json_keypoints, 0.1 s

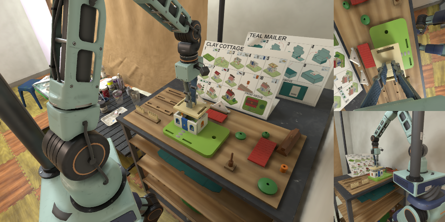R 445 186 152, 2 0 -100, -93 -36 -2, 17. Base. Camera 113 -353 598, 30 74 -61, 89 -45 -11
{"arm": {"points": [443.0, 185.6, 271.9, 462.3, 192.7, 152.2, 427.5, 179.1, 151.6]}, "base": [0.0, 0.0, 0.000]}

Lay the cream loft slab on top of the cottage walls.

{"arm": {"points": [438.4, 188.2, 258.9, 448.5, 192.4, 139.0, 429.8, 185.2, 138.8]}}
